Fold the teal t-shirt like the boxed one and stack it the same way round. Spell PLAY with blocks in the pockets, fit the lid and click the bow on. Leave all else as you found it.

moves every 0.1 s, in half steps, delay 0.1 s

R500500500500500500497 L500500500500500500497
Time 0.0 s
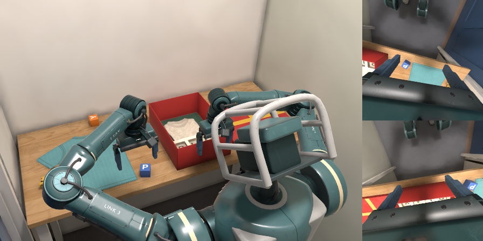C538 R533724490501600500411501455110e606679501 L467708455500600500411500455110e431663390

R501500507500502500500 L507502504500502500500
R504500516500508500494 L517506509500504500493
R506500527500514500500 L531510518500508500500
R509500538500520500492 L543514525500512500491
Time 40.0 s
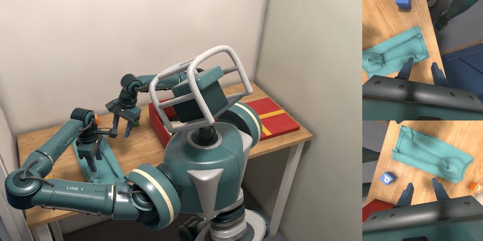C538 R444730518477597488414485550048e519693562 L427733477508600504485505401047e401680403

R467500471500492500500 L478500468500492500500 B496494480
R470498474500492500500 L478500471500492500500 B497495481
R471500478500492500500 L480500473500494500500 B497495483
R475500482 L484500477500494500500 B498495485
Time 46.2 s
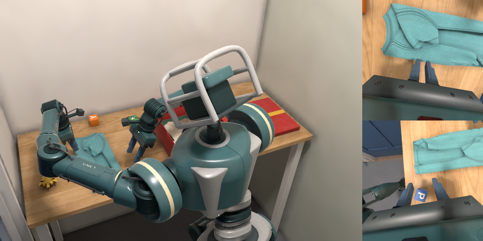C538 R457739494461590481448495585048e528702559 L396751519522597510539501408014e406691441

L502476484
L502480487
L502484487
L502488490
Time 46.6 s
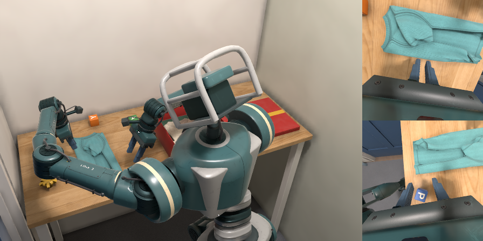C538 R457739494461590481448495585048e528702559 L396745515522597510539501408014e405688437

L500490494
hold
L500498500
hold
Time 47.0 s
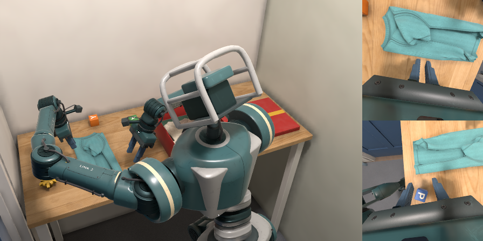C538 R457739494461590481448495585048e528702559 L397742514522597510538501408014e404687436

hold
R496504498 L506500492501500499503e498492486
R492506497499502501500 L512502481503500497507
R486510494497502503500 L519502471502498496500
R485514493496504501500 L525504462502498493508
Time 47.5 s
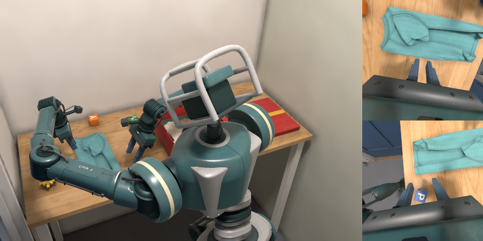C538 R456739494460590481449495586048e528703559 L398742512523597511538502408021e404686433

R478518491496504501500 L531502451503498492500
R473520489494506503500 L537504440505496490508
R473522489494506503500 L540504437503496489500
R473522492496506504497 L543504438503496489507
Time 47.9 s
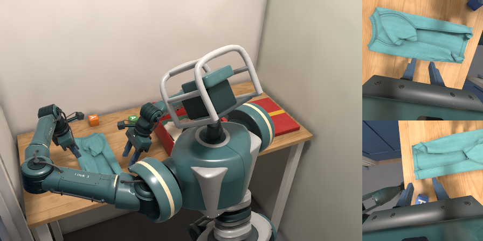C538 R452743492459589479451498587048e526706557 L404743502527595514541502409037e401688421

R476524492497506503497 L543506440503498489500
R478528491497506503500 L543510440505498490503
R482530492497504503500 L543518443503498492500
R486532494497502503500 L542524449500498494500e509508445
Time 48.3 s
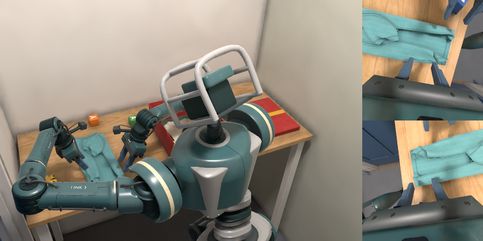C538 R446748491456587479455499589045e523709555 L413744489534592517543501410047e401690405

R492530497 L539532457e508506459
R496528498 L531536465
R499524499 L519538479
R497518500 L509534489
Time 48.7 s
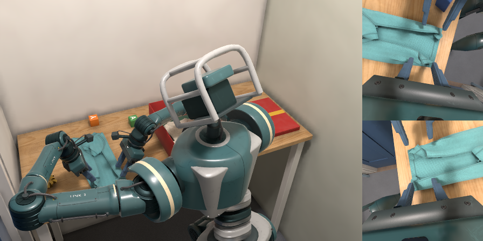C538 R444754490455586478456500590045e523713554 L421750480536592518544500410047e403692396

R499514501 L503528497
R500510500 L501522499
R500506500
L500504500
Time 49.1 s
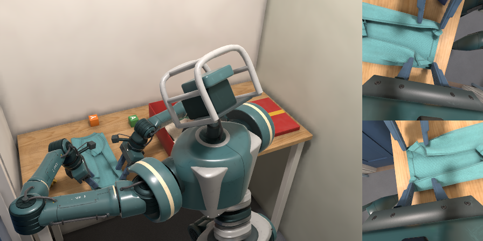C538 R444758490455586478456500590045e523715554 L422757479536592518544500410047e403694395

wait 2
R500500500
R500506500 L499506501
R500512500 L499512501
R500514500 L499516501
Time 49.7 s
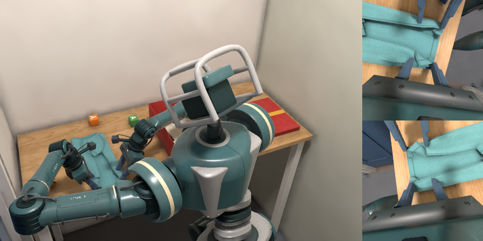C538 R444758490455586478456500590045e523715554 L422757479536592518544500410047e403695395

R499514501 L500516500
R500512500 L500512500
R500510500 L500508500
R500506500
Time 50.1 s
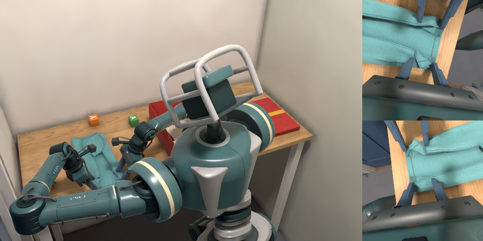C538 R444761490455586478456499590045e523717553 L422760479536591518544500410047e403695396

R500506500
R500508500 L500504500
R500510500
R500508500
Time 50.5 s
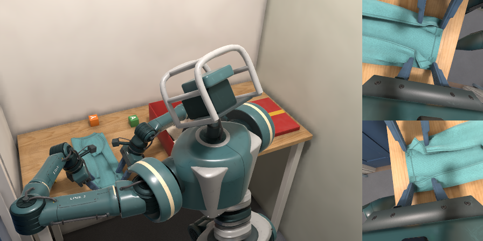C538 R444762490454586478456500590045e524718553 L422761479536592518544500410047e403696396

L500504500
L500506500
R500506500
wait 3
R500506500500500497494 L499504499500500500493
R499506501 L499504501
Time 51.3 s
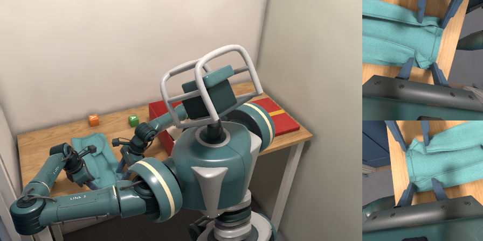C538 R444762490454586478456500590045e524718553 L422761479536591518544500410046e403696396

R499506501501500499490 L499506501500500500493
R497506503 L497506503
R498506504500500500495 L497504503500500500494
hold
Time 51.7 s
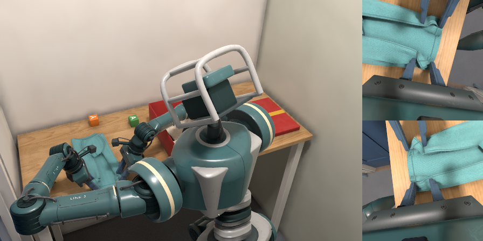C538 R444762490455586478456500590030e523717553 L422761479536591518544501410031e403696396

R498506504501500499494 L498506504500500500495
R498508504
R498508504500500497495 L498506504500500500493
hold
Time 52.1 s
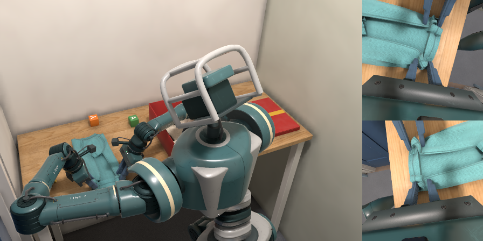C538 R444762490455586478456499590020e524717553 L421761480536591518544501410021e403696396

R498506504500502500494 L497504503499500499494
R497506506 L497504503
R498508504501500499493 L498506504499500501493
R497508506501500499493 L498506504499500501493
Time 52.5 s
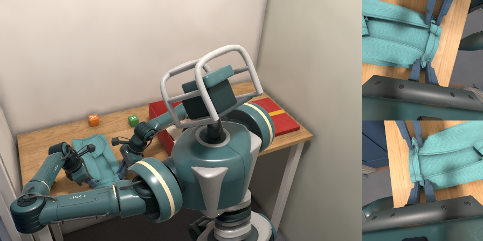C538 R443762491454586478456500590009e524718553 L421761481537591518544500410010e403696397

L498506504500500500500
R498506504
L499504501
R498508504
L499506501
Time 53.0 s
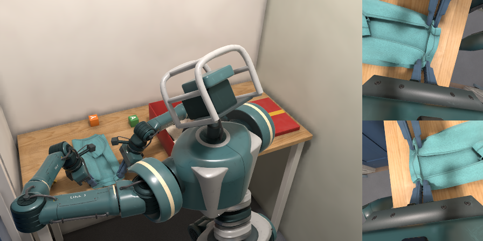C538 R443762491454586478456500590005e524717554 L421761481537591518543500410009e403696398

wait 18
R501502501 L499500499
R501496499 L500494497
R502488496 L502486496
R503478492 L504478493
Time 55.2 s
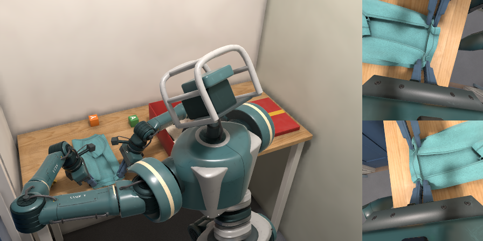C538 R443761491455586478456500590005e524717554 L421760481537591518543500410009e403696397

R505470490 L506470492
R506464489 L506464489
R505462487 L506462489
R506462486 L507462487
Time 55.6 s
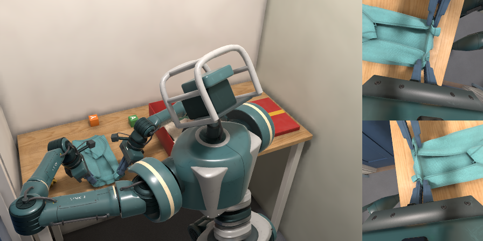C538 R444755489454586478456500590005e523714554 L422754479536591518544501410009e403694395

R506464486 L507464487
R507464487 L506464486
R507464485 L506464486
R507464485 L506464486
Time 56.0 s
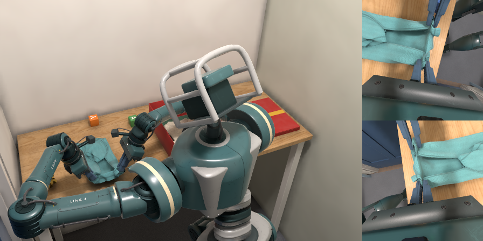C538 R445748487455586478456499590005e521711553 L423747476536591518544500410009e404693391

R506464486499498499500 L507464487
R506464489 L509462489499500499500
R503462494497500497500 L504462493496500498500
R501462499494500497500 L501462499494500497500
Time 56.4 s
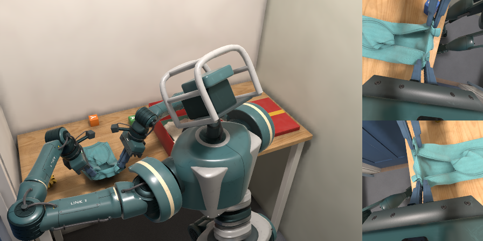C538 R447739484455587478456500590005e519707553 L425738473537591518544500410009e405691389

R494468511492500497500 L494468511493500496500
R490476521490500495500 L491476522490500495500
R487486527490500495500 L487486527489500494500
R488494525490500495500 L488494525490500495500e492484541
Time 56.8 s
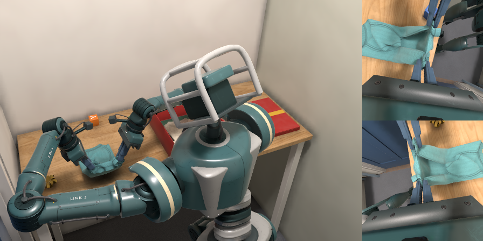C538 R445733486458586473456507590005e519704553 L423732476539591512544493410009e404689393

R490498521492500497500 L490498521493500496500
R491498517494500497500 L492498518494500497500
R493498513496500498500 L493498513
R495498510 L494500508497500500500
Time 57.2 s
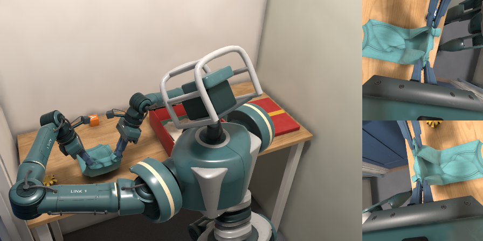C538 R443733491460586468456513589005e521706554 L421732480542591507543487411008e403687401

R497500506 L498500504
hold
hold
R500500500499500499500
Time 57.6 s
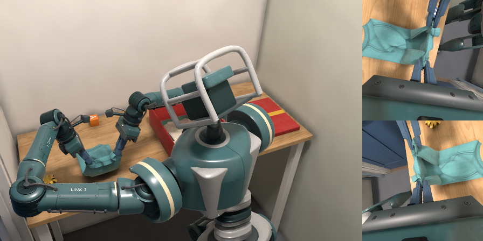C538 R443733492460586467456513589005e521706555 L421732481542591507543487411008e402686403

hold
hold
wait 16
R498500504 L497500506499500499500
R495500510 L494500511
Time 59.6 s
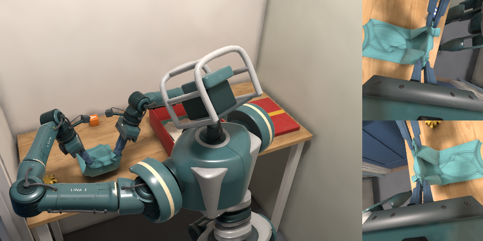C538 R443733492460586467456514589005e521706555 L421732481541591507543487411008e402686403

R492500518 L491500517
R489500524 L490500521499500499500
R486500529497500500500 L486500529
R482500533 L483502535499500499500
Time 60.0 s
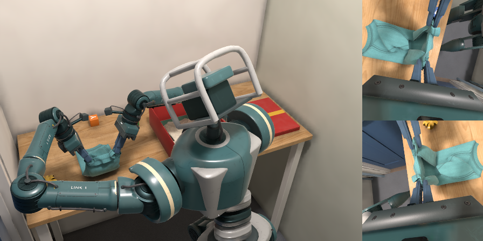C538 R441732495460586467456514589005e522706555 L419732484542590506543486411008e402686406

R482500536497500500500 L482502536497500497500
R483502535497500500500 L482504536
R483506535 L482504536499500499500
R482508536497502500500 L481508535497500500500
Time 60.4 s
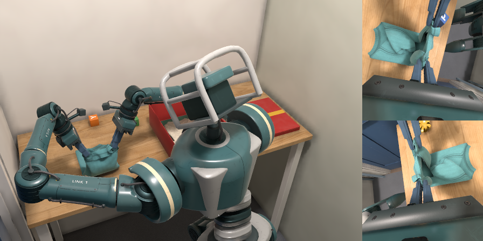C538 R438733502461585465456516589005e523707556 L416732492544590504543483411008e401686415

R482508536 L482510533
R483510535499500499500 L483514535499500499500
R482512533499500499500 L483514535499500499500
R484516532 L483514535
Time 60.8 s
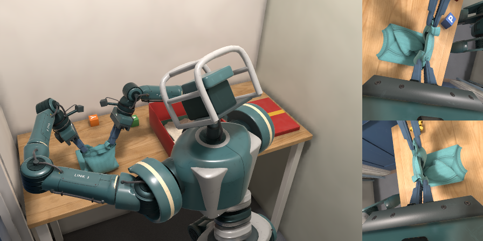C538 R434735510461585464457518589005e523708556 L412734499545589503543482411008e402687424

R484518532497500500500 L484518532497500500500
R485520531 L485520531
R485522531499500499500 L485524531
R487526527 L487526527499500499500
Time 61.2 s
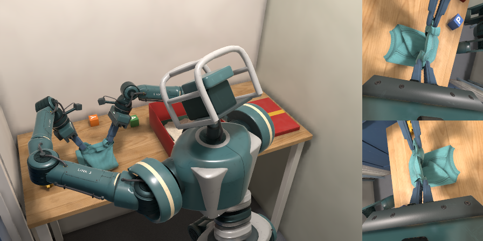C538 R431738516461584462457520588005e523709555 L409738506545589502543480412008e403689433

R488530525 L487528524
R488532522 L488532522
R490534521 L490536521
R490534518 L492536518
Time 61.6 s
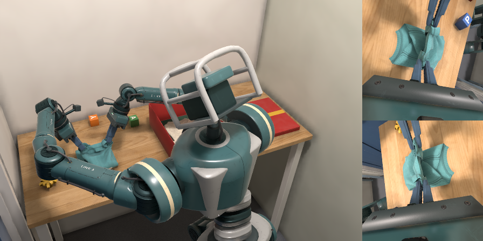C538 R428744522462584462457520588005e522712554 L406744511546589501542479412008e405692440

R491532517 L493532515
R494528514 L494528514
R494524511 L494524511
R495518510 L495520510
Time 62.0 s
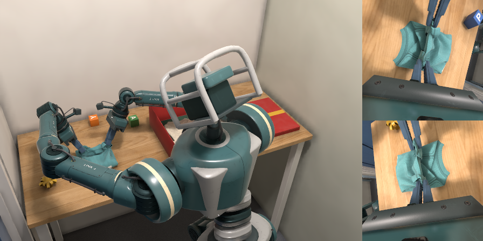C538 R427751525462584462457520588005e522714553 L404750515546589501542479412008e407695445

R496514507 L496514507
R498510504 L498510504
R499506501 L500506503
hold
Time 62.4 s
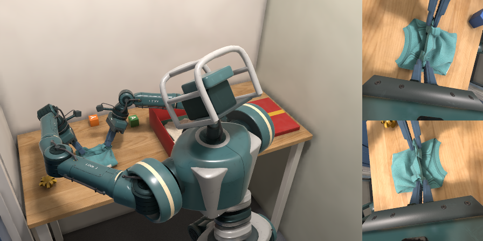C538 R426754527462584462457520588005e521716553 L404754516546589501542479412008e408697447

hold
hold
R499504501497500500513 L499502501500500500510
R497508503497500500523 L497504503501500501520
R496510507500500500500 L496508507
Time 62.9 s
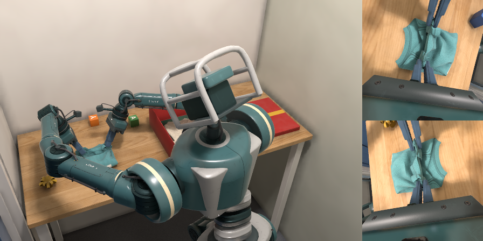C538 R426755527462584462457520588005e521716552 L404754517546589501542479412010e408697448

R495508510504500502500 L494508508503500503500
R494508511506500503500 L495508510506500503500
R495506513508500503500 L494506511508500506500
R493504515510500505500 L491504514511500506500e496492496
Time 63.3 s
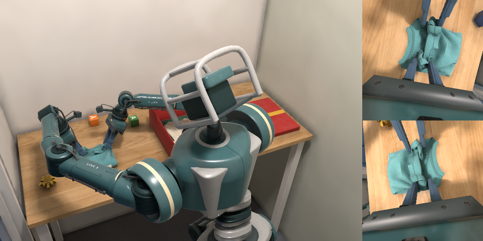C538 R425756528461584463457519588028e521716552 L403755518544590502543481411028e409698448

R490500521513500507500 L490502521514500506500
R486500529518500510500 L485500528520500509500
R483500535524500511500 L483502535522500512500
R481502538527500513500 L479502539525500512500
